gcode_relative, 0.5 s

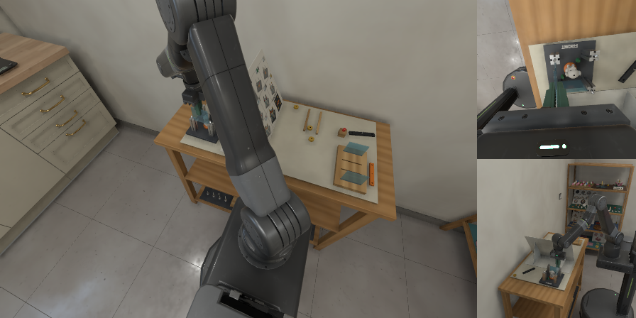R 435 405 156, 0 0 -100, 100 -2 0, 3. Base. Camera -102 28 728, 53 20 -82, 35 -94 0

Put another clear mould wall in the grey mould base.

G91 G1 X0.1 Y-0.4 Z-23.6 A0.0 B0.0 C0.0 S0.0
